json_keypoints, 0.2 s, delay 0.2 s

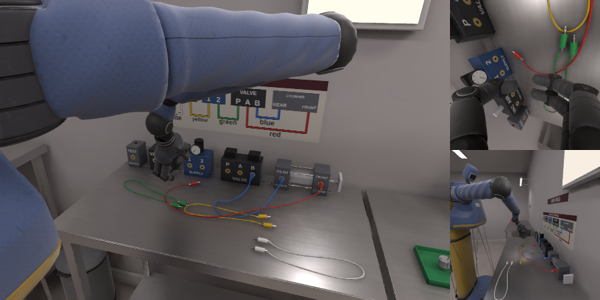R 731 -126 116, 54 8 -84, -80 37 -47, 22, tips 0 -23 159, 15 21 160, -15 21 160. Base. Camera -143 -530 636, 88 23 -43, 25 -97 1
{"arm": {"points": [667.1, -135.6, 216.5, 748.2, -133.6, 125.6, 714.5, -117.8, 105.7], "thumb": [0.0, -23.4, 158.7], "index": [15.2, 21.4, 160.0], "middle": [-15.2, 21.3, 160.1]}, "base": [0.0, 0.0, 0.000]}

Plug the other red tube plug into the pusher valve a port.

{"arm": {"points": [703.1, -72.2, 196.6, 743.7, -72.0, 81.7, 703.2, -62.2, 75.2], "thumb": [0.0, -23.8, 158.8], "index": [15.2, 21.3, 160.0], "middle": [-15.2, 22.1, 160.3]}}
